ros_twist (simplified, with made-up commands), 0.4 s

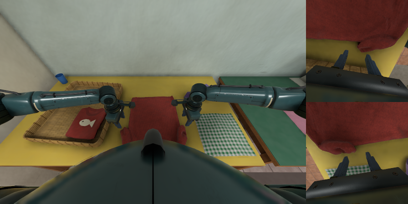R 404 -183 84, 0 0 -100, 99 11 0, 52. L 392 177 82, 0 -2 -100, -99 12 -1, 52. Base. Head 0 50. Camera 106 0 589, 64 0 -77, 0 -100 0

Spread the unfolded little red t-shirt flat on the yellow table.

right_twist: {linear: {x: -0.017, y: -0.002, z: -0.014}, angular: {x: 0.00, y: 0.00, z: -0.65}}
right_gripper: {position: 0.052}
left_twist: {linear: {x: -0.009, y: 0.005, z: -0.015}, angular: {x: 0.00, y: 0.00, z: 0.45}}
left_gripper: {position: 0.049}
cmd_vel: {linear: {x: 0.000, y: 0.000}, angular: {z: 0.000}}
head: {pan: 0.00, tilt: 0.00}
